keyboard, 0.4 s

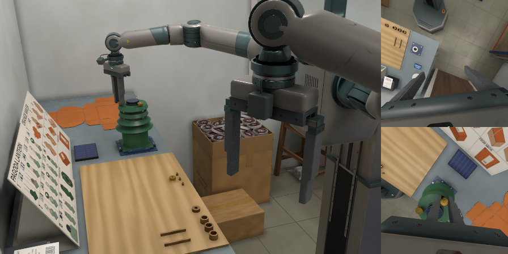R -323 540 1652, 0 100 0, -73 0 69, 22. L 121 332 577, 0 100 0, 75 0 -66, 128. Base. Camera 770, -1 38 93, 100 2 0

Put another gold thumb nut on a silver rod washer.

R> w3 e43 x22
